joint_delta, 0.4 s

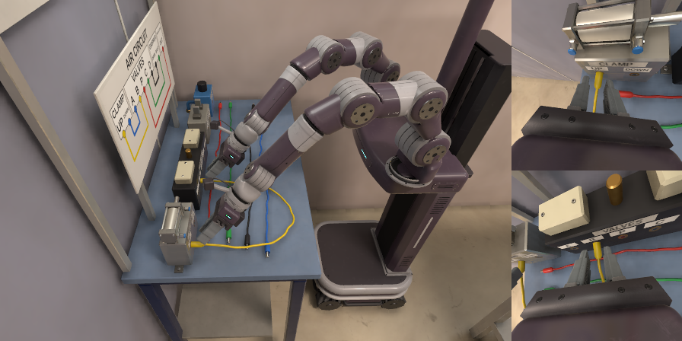R joints -31 47 21 61 127 -14 83, 647 114 82, 66 17 -73, 2 -98 -21, 28. L joints 13 25 49 62 74 -8 82, 644 353 84, 67 28 -69, 1 -93 -37, 29. Torso joints 681. Base. Camera 498 835 787, 1 -72 -70, -100 1 -2

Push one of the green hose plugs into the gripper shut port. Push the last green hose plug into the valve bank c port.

R511387570556468411623500 L450479433607631395530500 B500500500
